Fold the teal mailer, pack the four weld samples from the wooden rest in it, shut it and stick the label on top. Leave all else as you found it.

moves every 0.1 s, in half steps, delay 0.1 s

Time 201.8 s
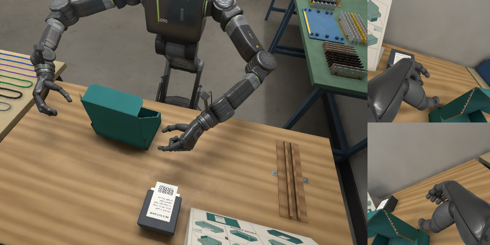C555 R392650366578542453448500415052t515514624i521580626m504580625r488580622l473583609e365626489 L489650333410542511513500599034t515487625i515420626m506456574r490460566l479461559e585632412

hold
R516498498500498500500 L489498510
R527498492 L478498517500498502500
R535498489500498500500 L468498520
R533496492500498502500 L471498522500498500500
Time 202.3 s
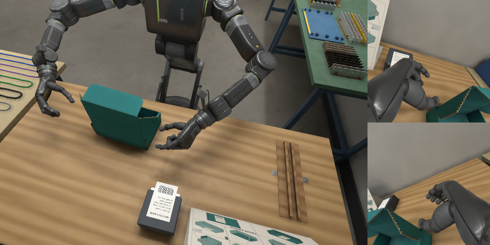C555 R395650365578542453449500414052t515514624i521580626m504580625r488580622l473583609e366626487 L486650335410542511512500599034t515487625i515420626m506456574r490460566l479461559e585632412

R533498506 L478498529
R533496518500498500500t500499500i500501500m500501500r500502500l500501500 L487496536t500501500i500499500
R531498522500496500500 L489498538500502500500
R532496516500492500500t500498500m500502500 L484496532500508500500
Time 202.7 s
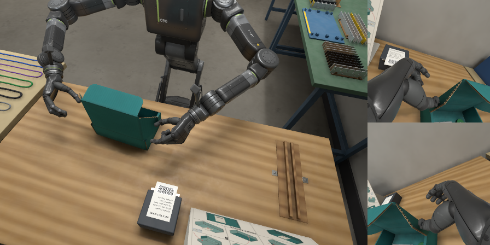C555 R402650367579542455450500413052t515513624i521581626m504581625r488581622l473584609e365624487 L482650340410542510511500599034t515487624i515419626m506456574r490460566l479461559e586629412

R536498509500488500500i500501500m500501500 L478498529500512500500
R539498505500486500500 L473498526500516500500t501502500
R540498501500484500500 L469498524500516500500
R540496497500484500500t500498500 L468496520500516500500
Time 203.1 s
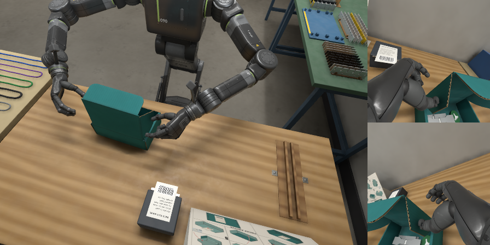C555 R408650368582542461457500410054t515513624i521582626m504582625r488582622l473584609e366625487 L477650346411542518520500598035t514487624i515419626m506456574r490460566l479461559e586630412

R534496496500486500500 L472496516500514500500t501502500
R527498494500490500500t501498500 L478496513500510502500t501502500
R524498495500492500500t502498500e508504483 L479498511500508502500
R524498495500492500500t502500500r500499500l500499500e508502483 L479498509498508500500t502500500i500501500
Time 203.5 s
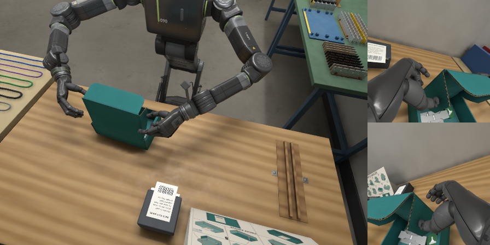C555 R415650367585542469466500406055t514512624i521582626m504582625r488582622l473584609e368628483 L471650349413542526529500596035t514488624i515419626m506456574r490460566l479461559e581633410

R527496492t501505500i500497500m500499500e508500481 L473498510t501494500i500505500m500500499r500500499
R531498488t501510500i499495500m500497500r500496500l500496500e509498479 L469498508t501489499i500510499m500500497r500500497l500500498
R532498486t502516498i499492499m500495499e509496477 L467498506t501483498i501516498
R528498484t502515498i500492499m500494499r500494500l500494500e509496479 L470498504t501483497i501515497m500500497r500500497l501500497
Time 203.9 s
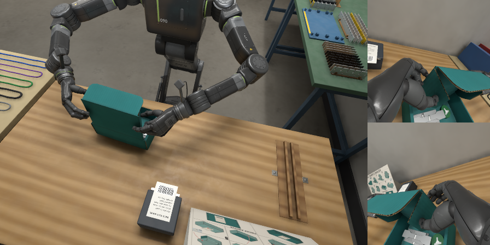C555 R420650365586542472469500405047t514517624i521578626m504580625r488580622l473581610e369628479 L466650350414542529532500595025t515482624i515426625m506456572r490460564l479461558e577634409

R520498487t501508499i500496499m500497499r500494500l500495500e506496485 L480500503t501491499i501508499m500500497r500500497
R511496492t500502500i500498500m500497500r500494500l500495500e505498489 L486498504t501491499i501511498m500500497l501499498
R506498499i500498500m500497500r500494500l500494500e503500494 Lt501492499i501511498m500500497r500500497l500500498
R504498501t501500500r500495500e501500496 L497498504t500489498i501512497m500500497l500500498
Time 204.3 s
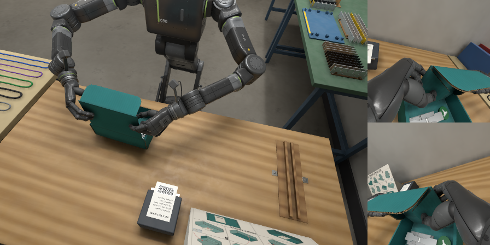C555 R424650363586542472469500405032t515526623i521572625m504575624r488573622l473575609e371627476 L462650350414542528531500595012t515472623i516434624m506456569r490460561l479460555e574634408

Rt501502500i500498500m500497500l500496500e501500496 L498498502t501488497i502512497m500500497r500499497l500500498
R502498500i500498500r500498500 Lt501487497i502513497l500499498
R499496496r500498500l500498500 L498496498t501488497i502513497m500499498
R499498496t501503500m500498500 Lt501489497i501512496m500499498r500499498l500499498
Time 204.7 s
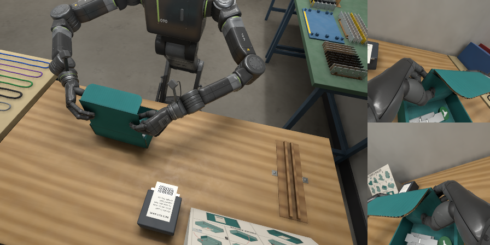C555 R424650363586542472469500405030t515526623i521570625m504572624r488569622l473571609e371627476 L461650350414542528531500595000t516464622i517442623m507456565r490459558l479460553e573634408

R500498498i500499500r500498500l500498500 L500496498t500496499i500505499
Rt500504500i500499500 Lt499503501i499497501m500499498l500499499
Ri500498500m500499500r500498500l500498500 Lt499504502i499495502m500500501r499499500
Rt500505499i500498500m500498500 Li500497501m500500503r499500502l500500502
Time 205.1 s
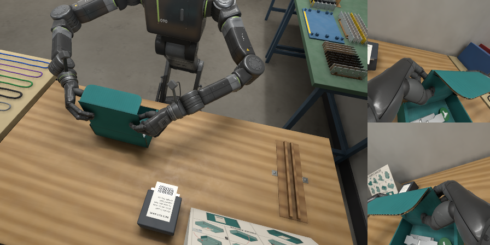C555 R423650362586542471468500405027t515527624i521568625m504570624r488568622l473569610e371627475 L461650350414542528531500595000t515464622i516442623m507455563r490458557l478459551e573634407

R502498502t500506499i500497500m500497500r500498499 Lm500501504r500500503
Rt500508498i500496499r500497499 Lt501498499i500502500l501501502
Rt500508498i500495499m500497500 Lt501497499m500500502r500500502l501501502
R502498500t501508498i500494499m500497500l500498499 L500498500
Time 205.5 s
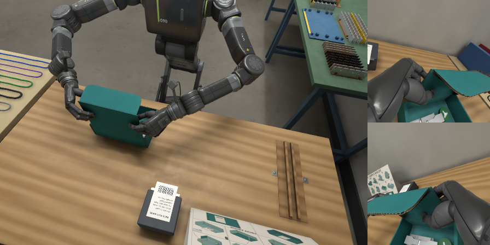C555 R423650362586542471468500405022t515531623i521567625m504568625r488567622l473568610e371627475 L461650350414542528531500595004t515468624i516440624m507456567r490458559l479459554e573634407

R502496498t501508498i500494499m500497499r500497499 L500498498t500496499i500502499
R499496496t501508498i500494499m500496499l500499500 L499498496t501492498i501506498m500500499r500500499l500500499
R499496496t501508498i500493499m500496499r500498499 L499498494t501488497i501509497m500500498r500499497l500499498
Rt501508498i500493499r500499500 Lt501488496i501509497m500500497
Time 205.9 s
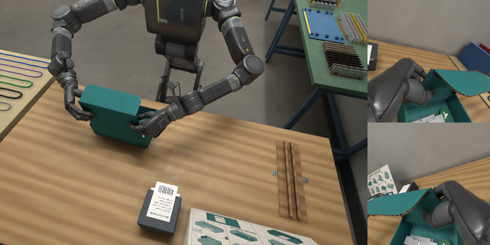C555 R423650361586542471468500405013t516536622i521563624m504564624r488565621l473567609e372628474 L461650349414542528531500595002t515466623i516442624m507456567r490458560l479460554e572634407

R502498500t500509498i500492498m500497500l500499500 Lt500492497i501506498r500499497l500499498
Rt500509497i500492497m500497499 Lt500496499i501502500m500499498l500499498
Rt499503499i500495498m500498500 Li500502500
Rt499499500i499496499
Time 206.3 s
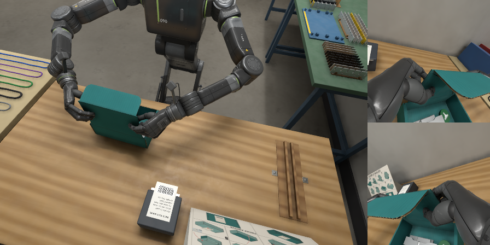C555 R423650360586542471468500405005t516540621i521560624m504561624r488564621l473566609e372628474 L460650348414542528531500595000t515464623i517444624m507455564r490457557l478458551e571634407

Rt500501500 Lt500496499
R501496504t500503500i500495499m500499500 L503496504t500497500i500501500
R503498506t500501500i500498499 Lt500498500
R503498508t500499501i500499500 L503498506t500499500i500501500
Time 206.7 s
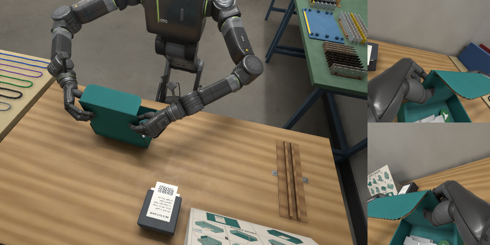C555 R423650361586542471468500405006t516539622i521559624m504561624r488564621l473566609e372628474 L461650349414542528531500595000t515464624i516444624m507455563r490457556l478458551e572634407

R505498507t500499500 L503498508t500500499i500500499
R505498509i500499500m500499500 L503498510t500501499i500499499
R505498509i500500499m500501500r500501500l500501500 L503498510t500498499i500501499
R505498507t500500499i500501500r500502500l500502500 L503498508t501499500i500501500
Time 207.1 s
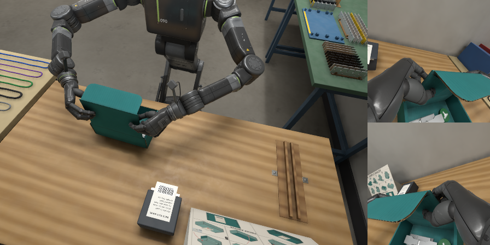C555 R423650362586542471468500405009t515537623i521561625m504561625r488564621l473566609e371627475 L461650350414542528531500595003t515467624i516443624m507455563r490457556l478458551e573634407

R505498507t500501500i500499500r500501500l500501500 L503498508t501504500i500495501m500500501
R505496507i500499500r500501500l500501500 L503498508t501511500i499487501m500499503r500501504l500500503
R503496508t501497500i500503499m500504499r500504500l500504500 L503498508t501507500i499491501m500499504
R501498506t501485501i500512500m500511500r500511500l500510500 L506496503t500511500i499490500m500501506r500501503l501502505
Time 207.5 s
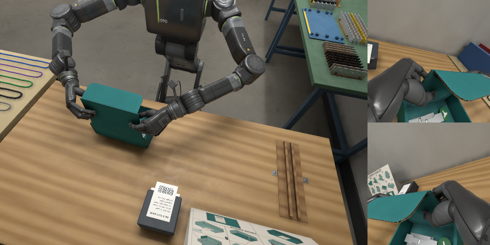C555 R424650363586542471468500405012t515536623i521562625m504563625r488566621l473567609e371627476 L461650351414542528531500595014t515473624i516435625m507454565r490458558l478458552e574634408

R495498507t501490501i500506500m500506500r500504500l500503500 L510496501t501506500i500497500m499501504r500502504l500501502
R487498512t500485501i500510501m500508501r500506500l500505500 L518498502t501512500i500492500r500502504l501503504
R480498517t500489501i500504501m500503501 L527498503t501507500i500496500m500501504
R474498518t500484500i500509501m500508501r500509501l500508500 L532498500t500510500i500493500m500501504r500500502l501501503
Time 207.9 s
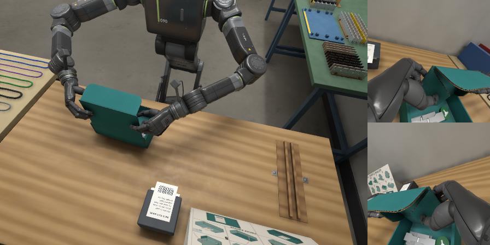C555 R422650365586542471468500405037t516521624i521573625m504573625r488573621l473574609e370627477 L464650351414542528531500595028t516484624i515427625m506455570r490460563l479461557e575634408

R468496518500502500500t500490500i500503500m500503500r500504501l500504500 L536496495500498500500t500503500m500501504r500500502
R466496517500506500500t500493500i500505500m500505500r500506500l500506500 L539498493500492500500t499500500i500495500
R464496515500510500500t500501500i500502500r500502500 L541498491500490500500r500499501l500500501
R461498513498510500500t500504500i500502500 L543498488500490500500r500499501e530488510
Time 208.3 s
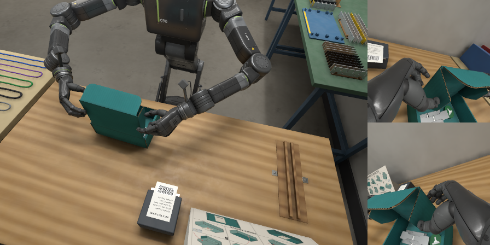C555 R415650368585542469466500406055t515509624i521579626m504579625r488580622l473581609e368628482 L471650349413542525528500596034t515488624i515421625m506457574r490460565l479461559e580634410

R459498513500510500500 L543498486500492500500e525490509
R457498514500508500500 L543498486500492500500
R465498513500506500500 L537498489500494500500
R481498509
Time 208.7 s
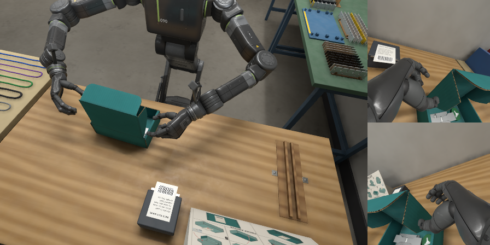C555 R406650370583542463460500408052t515513624i521580626m504580625r488581622l473583609e366627487 L480650346412542520522500598034t515487624i515420625m506457574r490460566l479461560e586632412

L506498499
hold
hold
R494478501498490512500t500502500i500498500m500498500r500498500l500499500e499484492 L526498529500490500500t500498500i500502500
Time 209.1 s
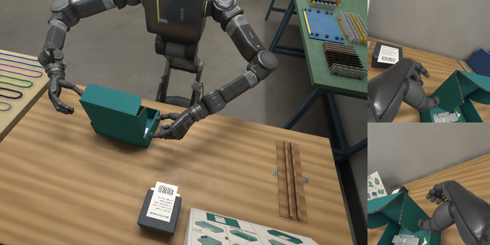C555 R405650370583542463459500409052t515513624i521580626m504580625r488581622l473583609e366627488 L481650345412542519522500598034t515487624i515420625m506457574r490460566l479461560e587632413

R488460500497482523500t500505500i500495500m500495500r500495500l500496500e500478484 L546498554498484500500t500492500i500507500
R490454499497480525500i500495500m500495500r500495500 L549498564494484499500t500488500i500512500
R494464499497482523500t500505500i500494500m500495500r500495500l499496500 L532500558489488495500t500489500i500512500e546518540
R494470497496484519500t500504500i500494500m500495500r500495500l499496500 L523502549487488494500t500490500i500511500e530546542
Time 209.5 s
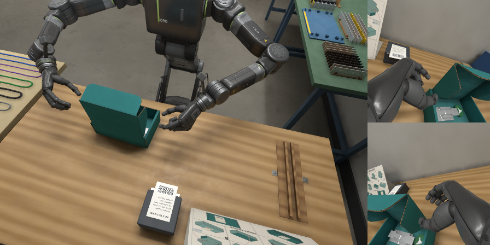C555 R403644371580553471470494405044t515517624i521576626m504576625r488577622l473579609e366624486 L489650355411544510512503599021t515479624i515428625m506457574r490460566l479461560e598627418

R497468492497484521500t499504500i500494500m500495500r500495500l500496500 L518506546481488490500t500492500i500511500e524558545
R502464488497480525500t499504500i500494500m500495500r500494500l500496500 L517506550474488487500t500491500i501510500e518560546
R512460482498476531500t500504500i500494500m500495500r500494500l500495500 L515506552468488486500t500491500i500504500
R521458477496476533500t500504500i500494500m500495500r500494500 L513506551466488484500t500501500i500501500
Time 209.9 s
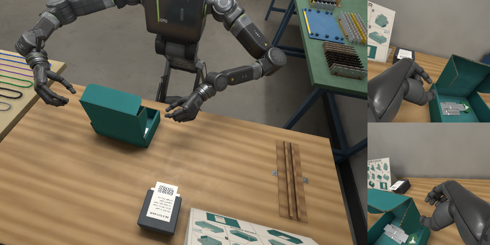C555 R402638369574565480484488402032t515522624i521568626m504570625r488570622l473574609e367621481 L492652364414551495505517598005t515468624i516441625m506457574r490460566l479461560e603638427

R529462472496476531500t500504500i500494500m500495500r500494500l500495500 L508508547466488484500t501497499i501506498m500500499r500500499l500500499
R534464467496474531500t500504500i500494500m500495500r500494500l500495500 L506508548465488482500t500500501i500502500m500499500r499500500l501500500
R540468466496474531500t500504500i500494500m500495500r500494500l500495500 L506508548466488484500t500498500i500502500m500500499l501500500
R544468468496476531500t500504500i500494500m500495500r500494500l500494500 L506508548466490484500t501491498i501507498m500500498r500500498l500500499
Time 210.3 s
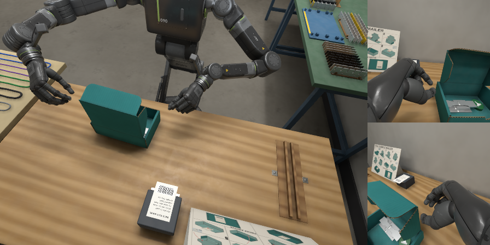C555 R407631363560579491506484401021t515526624i521561626m504563626r488563622l472568609e373615469 L494654373422557475500540592001t515466624i516444625m506456574r490460566l479461559e604648436

R546472470496476531500t500505500i500494500m500495500r500494500l500494500 L504510548465490482500t500498500i500499501m500500501r501500500l500500501e497536535
R549476473496476531500t500505500i500493500m500495500r500494500l500494500 L504510548467490482500t500496499i500503499m500500501l500499500e494534533
R553484475496474533500t500505500i500494500m500495500r500494500l500494500 L503506538474492487500t500491497i501507497m500500498r500500498l500499498e495528527
R559488476494474533500t500505500i500495499m500494500r500494500l500494500 L501502520t500501501i500498501m500500501r499500501l501500500
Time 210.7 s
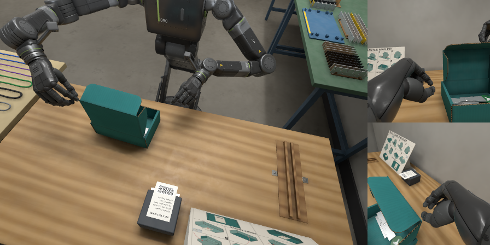C555 R416627357543590498526485405009t515532624i521554626m504557626r488555622l472561609e381608457 L496656382431558456499560580000t515461623i516446625m506456574r491460566l479461559e604656443

R562492478494476531500t500505500m500494500l500494500 L501500506496498499500m500500501l500501501
R564496477496476531500t500505500l500495500 Lr500500502
R564496479496476531500t500505500e559470458 L500498502t500502500
R566496481496474531500t500505500e563468461
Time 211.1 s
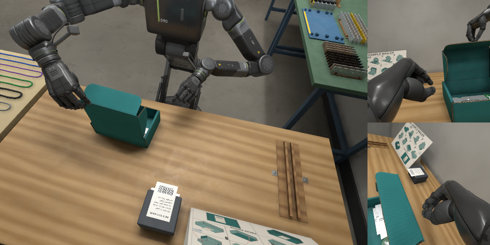C555 R428627352522598501546491411000t515537625i521550625m504551626r488551622l472554610e392602447 L496657383433557453499563578000t515463625i516444626m506456574r490460566l479461560e603658445

R562504484496476529500t500506500
R555522487497480527500t500506498i500497499m500498499
R537538491496486519500t501512495i499493497m500497498
R516546498t500504498i500497499m500499499
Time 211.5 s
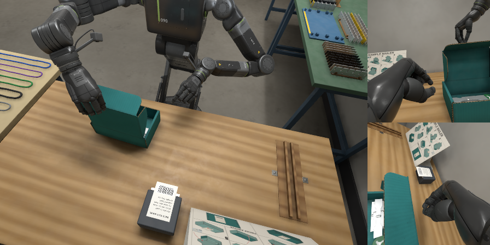C555 R439629348502600501560499420000t515541625i521551626m504550625r488550622l472553609e404598440 L496657383433557453499563578000t515463624i516444626m506456574r490460566l479461560e603658445

R506540513
R504526532500500500500t501503499i500497499
R510514547
R515512552e455502526
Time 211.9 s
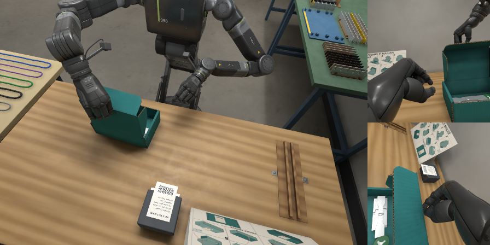C555 R441637351500600500561500421000t515541624i521551626m504550625r488550622l472553609e402602441 L496657383433557453499563578000t515464624i516444626m506456574r490460566l479461560e603658445

R515514552498500500500e454502532
R515522551496500501500e456506532
R515528551494500501500
R513532553494500501500
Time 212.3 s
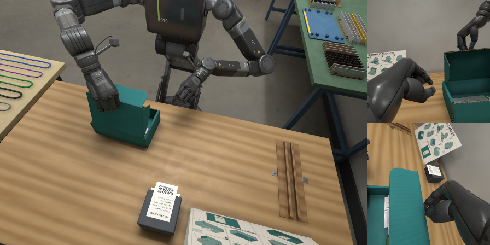C555 R445641361499600498561499421000t514541624i521551626m504550625r488550622l472553609e392602447 L496657383433557453499563578000t515464624i516444626m506456574r490460566l479461560e603658445

R513530549492500501500
R512536547490500503500t502509497i499494498m500498499
R511540541488500504500t503516494i499490496m500496498
R511540537488500504500t503518492i499488495m500495497
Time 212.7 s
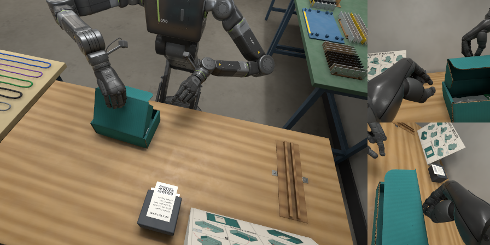C555 R447648370497600491561495421000t514543623i521551626m504550625r488550622l472553609e385605453 L496657383433557453499563578000t515464624i516444626m506456574r490460566l479461560e603658445

R508532527490500503500t503517493m500495498
R504516514
R501504504
Ri497490496
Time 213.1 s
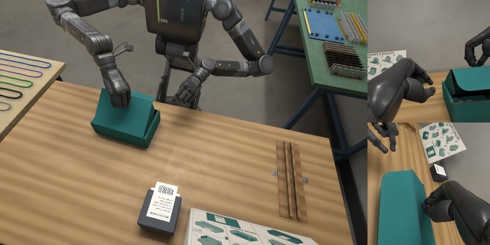C555 R448653374496599486561491422000t514545623i523550625m504549625r488550622l472553609e382608456 L496657383433557453499563578000t515464624i516444626m506456574r490460566l479461560e603658445

hold
L495496505
Ri498488495 L474488520
Rt502508497i499492497m501498499 L450480537
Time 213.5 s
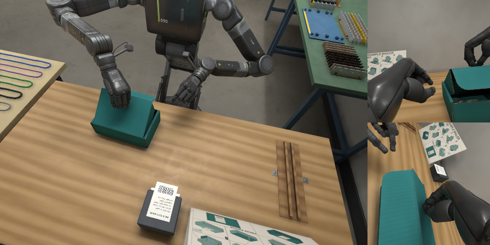C555 R449653374496599486561492422000t514545623i521551626m504549625r488550622l472553609e382608456 L495656383433557453499563578000t515464624i516444626m506456574r490460566l479461560e603658445

Rt501499500i500497499m501500500 L433478545
Rt502502499i501496499 L429482542e424542478
Rt503510496i500492496m500497498 L426490534e418540479
Rt503517493i499488495m500495497 L425498526e415538485
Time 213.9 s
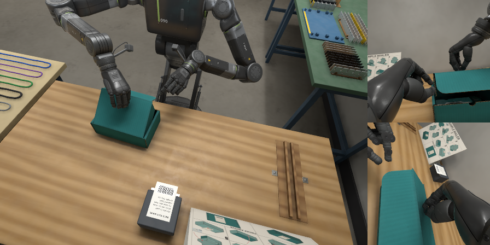C555 R448653374496599486561492422000t514543623i521552626m504550625r488550622l472553609e382608456 L482653391433557453499563578000t515464624i516444626m506456574r490460566l479461560e591667441

Rt503514495i499490496m500496498 L428504522e418536493
Rt503515494i498489496 L434506519e427530496
Rt503515494i498488495m501496498 L447512511
R501498504 L464518503
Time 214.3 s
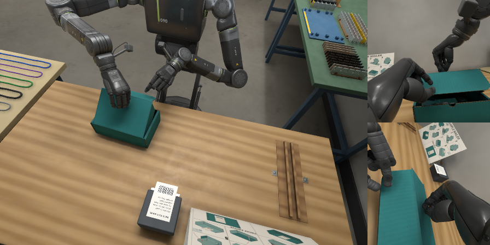C555 R448653374496599486561492422000t514545623i522551626m504550625r488550622l472553609e382608456 L468654395433557453499563578000t515464624i516444626m506456574r490460566l479461560e574674439

R503500504 L481522496
R503502506 L493526495
R503504508498500500500t502511495i498490496m500496498 L499524494
R503502508t501502498i499496498m499499499 L501522492
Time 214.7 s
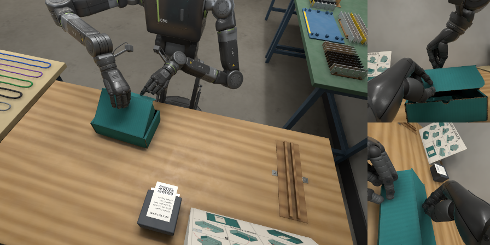C555 R448654374496599486561491422000t514546623i522551626m505550625r488550622l472553609e381608456 L464659394433557453499563578000t515464624i516444626m506456574r490460566l479461560e570676441

R503502506t501498500i500498499m499500500 L499518490
R503502504t501499500 L498516488i499499499
R503502504498500500500 L496514488
R503502504 L496514486
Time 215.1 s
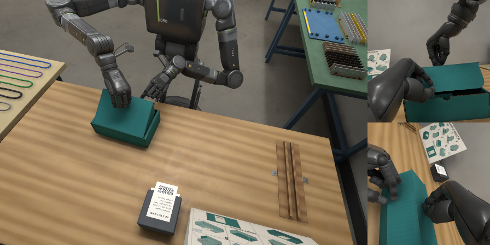C555 R449654375496599485561491422000t514543623i522551626m503550625r488550622l472553609e381609457 L463663392433557453499563578000t515464624i516444625m506456574r490460566l479461560e570677442

R503502506 L496512486e499496494
R501504506 L496510488i499498501
R503506506m501499500 L499512492i499497501
R503510508 L500516498
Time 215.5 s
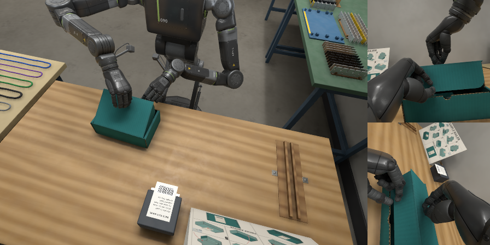C555 R449655376496599484561490422000t514543623i522552626m504550625r488550622l472553609e381609457 L462666389433557453499563578000t515463624i516445625m506456575r490460566l479461560e570676441

R503512510 L503514504
R503512510 L503510506i499496501
R503514510 L503506508
R503514510498500500500 L503508510i499496502
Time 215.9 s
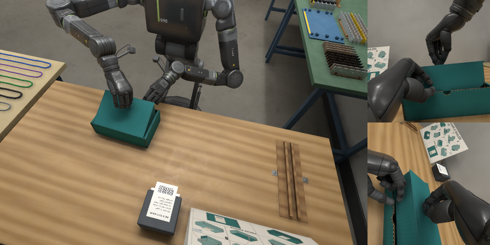C555 R449658377496599484561490422000t514543623i522552626m504550625r488550622l472553609e380611458 L463669390433557453499563578000t515463624i516444625m506456575r490460566l479461560e571677443

R503510508 Li499496502
hold
hold
hold
R503504506 L515490510
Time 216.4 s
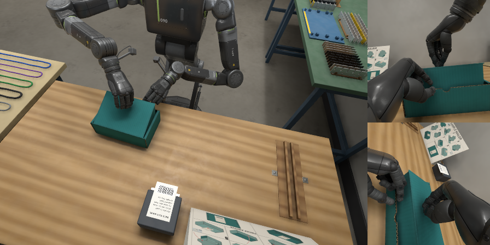C555 R450659378496598483561489422000t514543623i522552626m504550625r488550622l472553609e380612459 L463670391433557453499563578000t515463624i516443626m506456575r490460566l479461560e571678444

R503510510 L533482520
R504518512 L549476520i499497500e549484504
R506522511 L556474511i500501499e556476499
R506526511 L564470500i501502499e564468496
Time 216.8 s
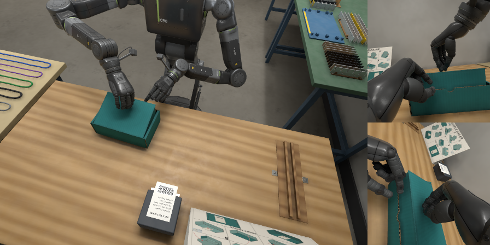C555 R450662379496598483561489422000t515543623i522552626m504550625r488550622l472553609e379613459 L468667393433557453499563578000t515463624i515440627m506456575r490460566l479461560e576676445

R503528510e500508502 L567470491e568462497
R503528508 L567470485i500501500
R501526506 L558472484
R501526506 L537482489
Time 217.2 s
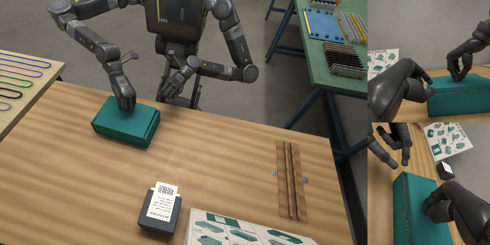C555 R451667381496598483561489422000t514542623i522551625m504550625r488550622l472553609e379615460 L482661392433557453499563578000t515464624i516442626m506456575r490460566l479461560e590669445

R500520502
hold
R498512502502500502500t501505498i499497499m500499499
Rt502512495i499493497m500497498
